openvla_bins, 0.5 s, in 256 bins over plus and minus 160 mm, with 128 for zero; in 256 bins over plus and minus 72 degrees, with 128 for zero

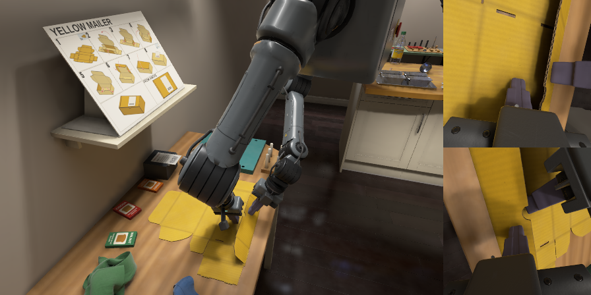R 109 225 1010, -50 71 49, -83 -56 -3, 0. L 50 254 1006, 31 63 71, 93 -4 -37, 0. Base. Camera 1569, 0 -86 -51

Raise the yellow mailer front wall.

130 127 126 127 129 127 0 128 128 128 128 128 128 0 128 128 128
